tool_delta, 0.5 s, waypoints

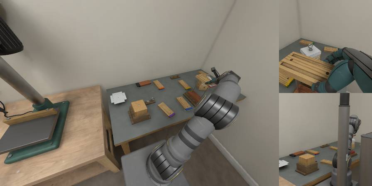R 510 410 538, -19 79 59, 95 -1 31, 52, tips 13 9 105, 18 73 105, 4 74 105. Base. Camera 631, 0 69 72, 100 0 0

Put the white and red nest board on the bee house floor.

R493500509500500500485t502534491i500478497m500486498 B500500500
